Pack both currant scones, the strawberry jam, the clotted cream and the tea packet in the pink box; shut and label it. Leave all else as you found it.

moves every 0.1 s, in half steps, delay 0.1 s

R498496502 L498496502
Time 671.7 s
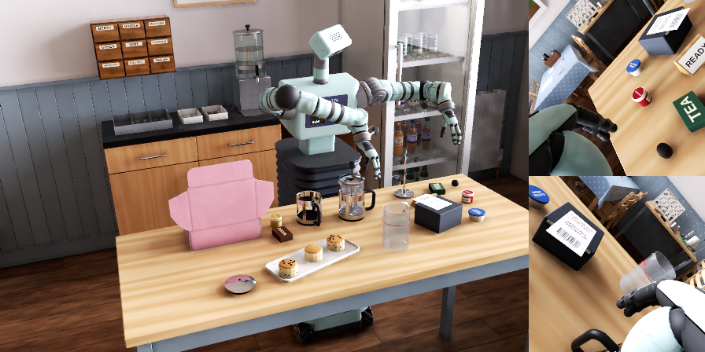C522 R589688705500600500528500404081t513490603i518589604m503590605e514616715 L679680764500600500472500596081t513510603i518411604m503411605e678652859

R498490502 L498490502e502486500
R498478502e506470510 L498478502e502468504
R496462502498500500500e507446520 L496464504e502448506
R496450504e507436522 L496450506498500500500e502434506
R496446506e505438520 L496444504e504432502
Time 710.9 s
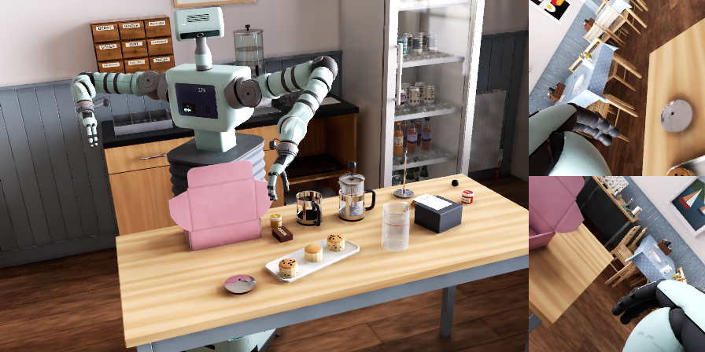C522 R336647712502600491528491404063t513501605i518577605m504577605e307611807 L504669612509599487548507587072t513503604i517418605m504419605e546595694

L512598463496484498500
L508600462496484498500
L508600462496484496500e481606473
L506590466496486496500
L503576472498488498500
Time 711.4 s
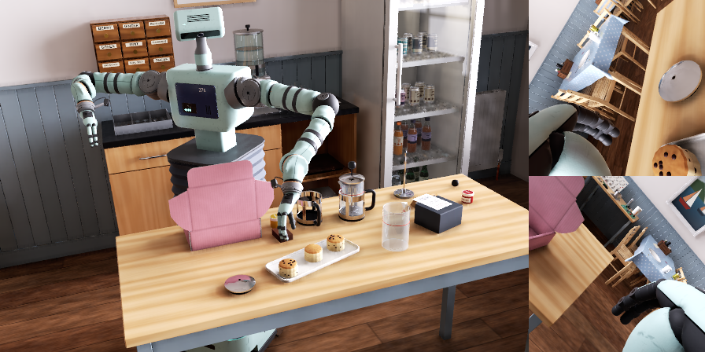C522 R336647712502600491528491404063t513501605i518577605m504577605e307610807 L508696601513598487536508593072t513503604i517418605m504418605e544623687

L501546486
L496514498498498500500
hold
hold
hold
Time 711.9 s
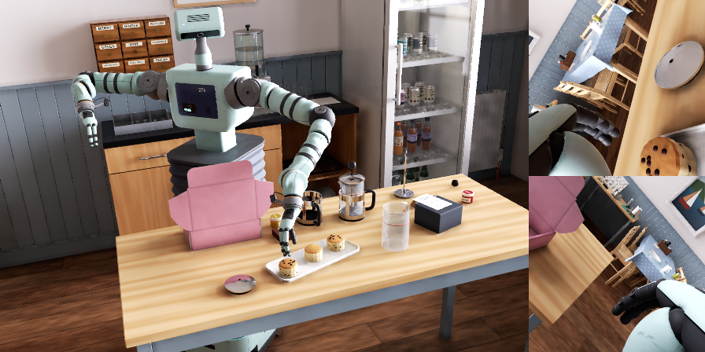C522 R336647712502600491528491404063t513501605i518577605m504577605e307610807 L508702599514598487533508594072t513503604i517418605m504419605e542629685

hold
L498498500
L498498498
L498496500
hold
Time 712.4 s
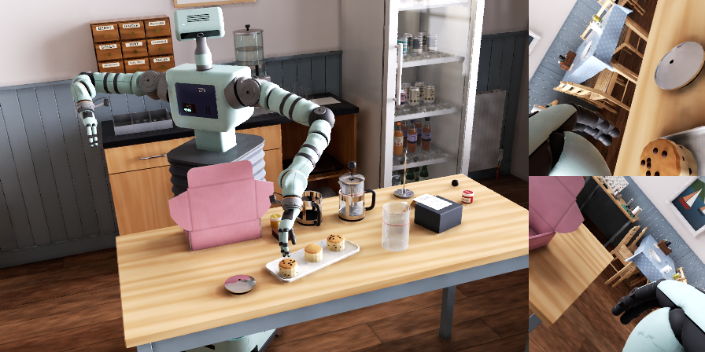C522 R336647712502600491528491404063t513501605i518577605m504577605e307610807 L508702599513598487533508594072t513503604i517418605m504419605e541629685

hold
L492520496
L484542491
L486546493
L494542496498500500500
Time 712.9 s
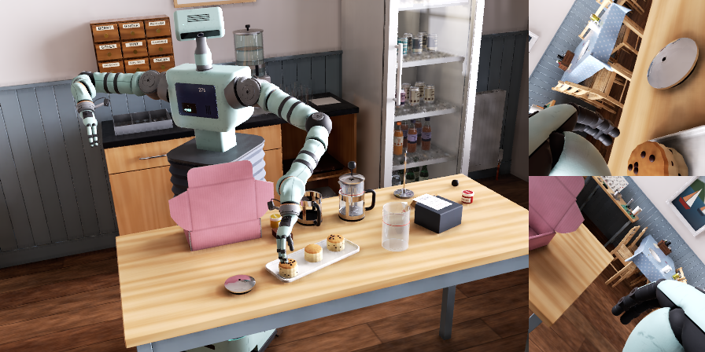C522 R336647712502600491528491404063t513501605i518577605m504577605e307610807 L505710597513598487533508594072t513503604i517418605m504419605e538636684

L500540500
L502536504
L500520504
hold
hold
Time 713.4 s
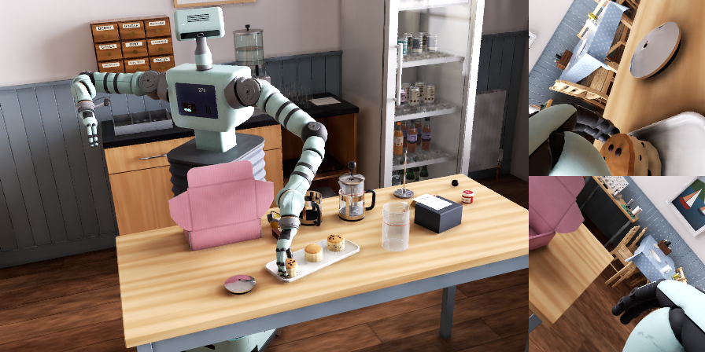C522 R336647712502600491528491404063t513501605i518577605m504577605e307610807 L505718597514598486533509594072t513503604i517418605m504419605e535642684

Lt500496500i500503500m500503500
Lt500494500i500505500m500505500
Li500505500
L502498502t500495500i500505500m500505500
Lt500494500i500505500m500505500
L500496502i500505500m500505500
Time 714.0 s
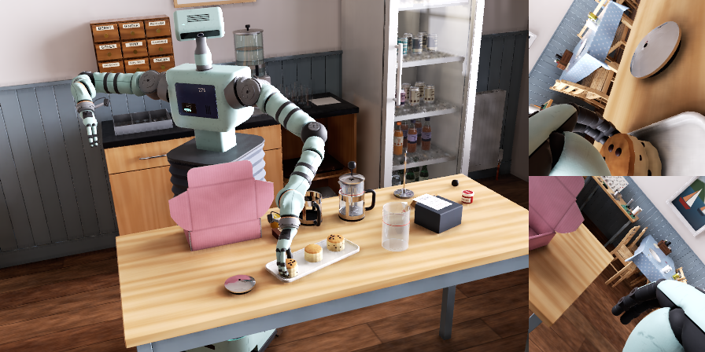C522 R336647712502600491528491404063t513501605i518577605m504577605e307610807 L505718597514598486533509594057t513495604i517426605m504426605e535642684

Lt500495500i500505500m500505500
Lt500499500i500501500m499500500
Lt500494500i500502500m500501500
Lt500492500i500503500
Lt500492500i500504500m500503500
Li500505500
hold
Li500505500
Lt500493500
hold
Lm500503500
hold
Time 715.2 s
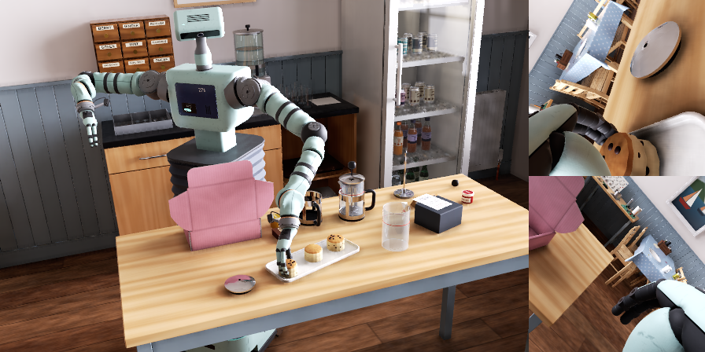C522 R336647712502600491528491404063t513501605i518577605m504577605e307610807 L505718597514598486533509594050t513491605i517429605m503429606e535642684

L502496504
hold
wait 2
L500466502
L500436502t500493499i500505500m500503499
L496422504
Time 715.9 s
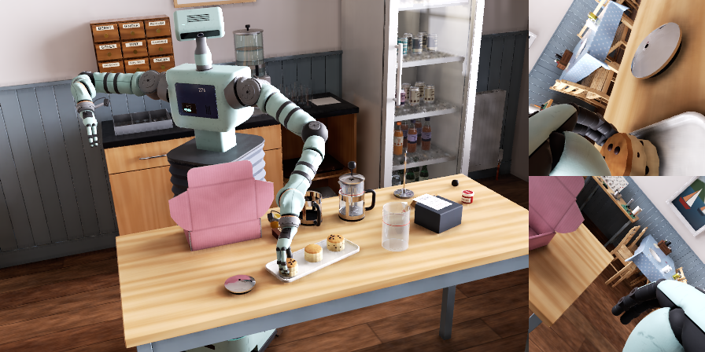C522 R336647712502600492528491404063t513501605i518577605m504577605e307610807 L505713597514598486533509594049t513491605i517430605m503429606e537637684

L494416508
L489404512
L487394513
L485392515
L483392515
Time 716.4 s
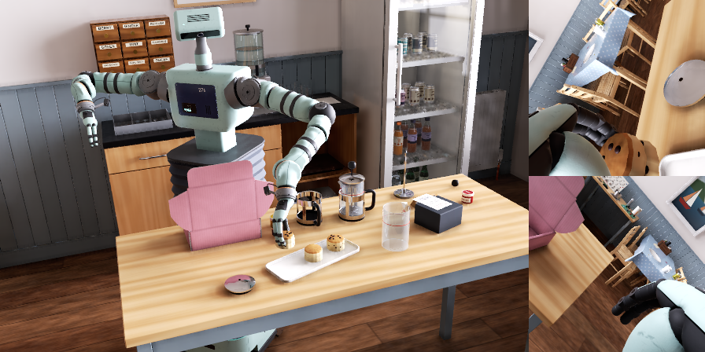C522 R336647712502600491528491404063t513501605i518577605m504577605e307610807 L503688599514598486533509594047t513490604i517431605m503430605e543619686

L483392517
L481392521
L471396527
L462402534
L452412546
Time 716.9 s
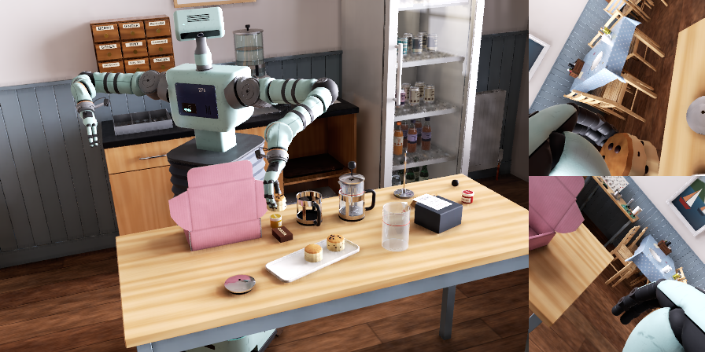C522 R336647712502600491528491404063t513501605i518577605m504577605e307610807 L496660605514598486533509594047t513490604i517431606m503430605e545601689

L446424551500502500500
L448442550502514500500
L452456544502528500500
L454466544500536502500
L452470546500538502500t500493500i500505500m500503500
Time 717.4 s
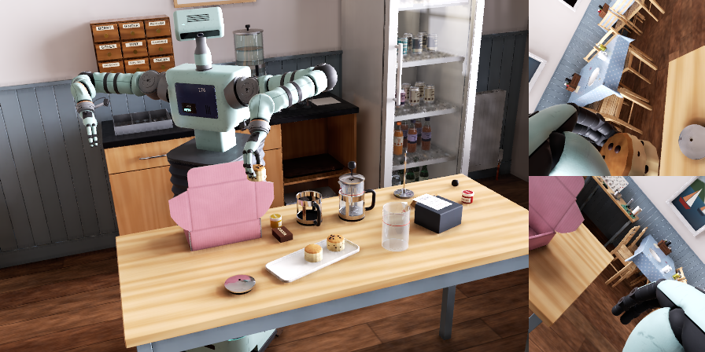C522 R336647712502600491528491404063t513501605i518577605m504577605e307610807 L482644617512598484546509588047t513490604i517431606m503430605e545592693

L448474548502538500500
L446476551502538500500
L441480555500538502500
L437482557500538502500
L433484559502538502500
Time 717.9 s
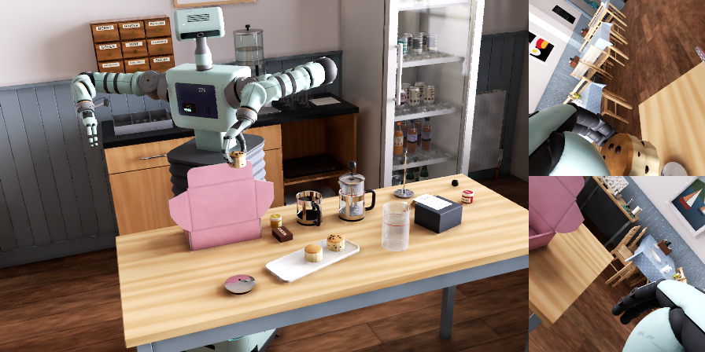C522 R336647712502600491528491404063t513501605i518577605m504577605e307610807 L467638631506598481574509567046t513489605i517432606m503431605e544591693

L431488563502538502500
L431490563500538500500
L429490563500538500500
L433490561502534502500
L443492553502530502500
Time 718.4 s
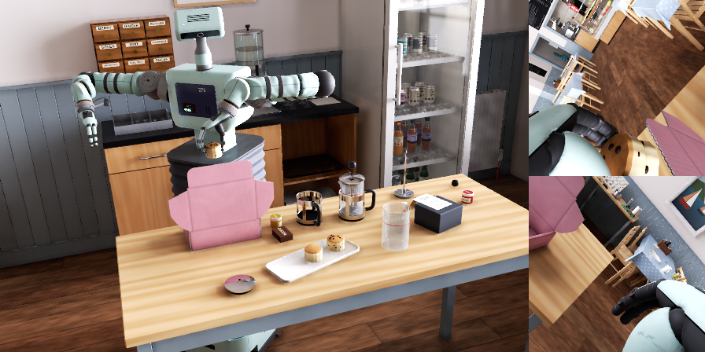C522 R336647712502600491528491404063t513501605i518577605m504577605e307610807 L448636648499598480593508537046t513489605i517432606m503431605e540603682

L468494533500518502500
L491496512
hold
hold
hold
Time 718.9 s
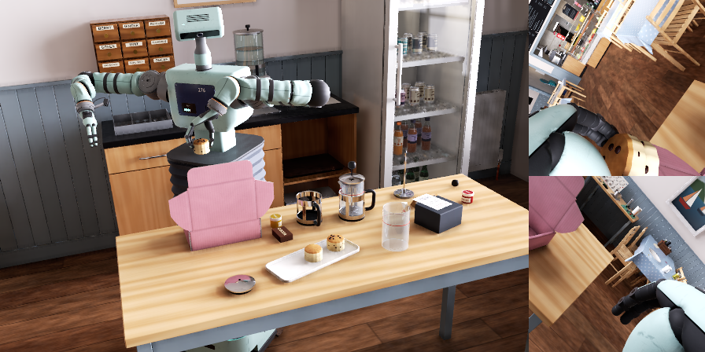C522 R336647712502600491528491404063t513501605i518577605m504577605e307610807 L442635653496598481596509527045t513489605i517432606m503431605e537605679

hold
L500498500
hold
hold
hold
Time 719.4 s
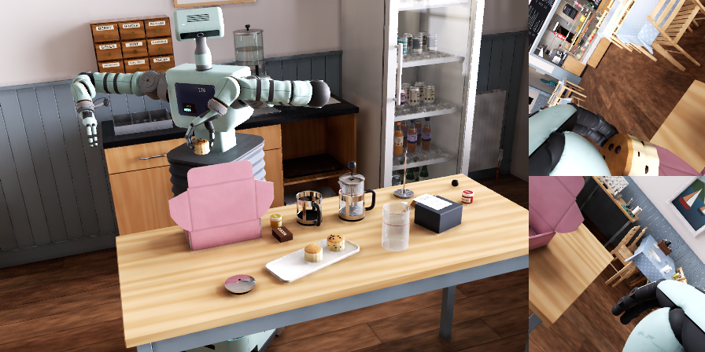C522 R336647712502600491528491404063t513501605i518577605m504577605e307610807 L442635653496598481596509527045t513489605i517432606m503431605e537605679

B500499502
B499498510
B498495522
B497492533
B495490543
